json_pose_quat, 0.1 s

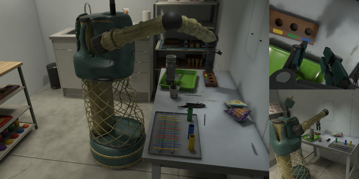R 757 140 148, 1 1 -100, 22 -98 -1, 46. Base. Camera 874 -1502 778, -37 82 -45, 92 39 -4
{"arm": {"position": [0.757, 0.140, 0.148], "rotation": [0.003, -0.994, -0.108, -0.006], "gripper": 0.046}, "base": [0.000, 0.000, 0.000]}

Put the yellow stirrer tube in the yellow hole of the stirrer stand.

{"arm": {"position": [0.758, 0.084, 0.150], "rotation": [0.001, -0.994, -0.109, -0.003]}}
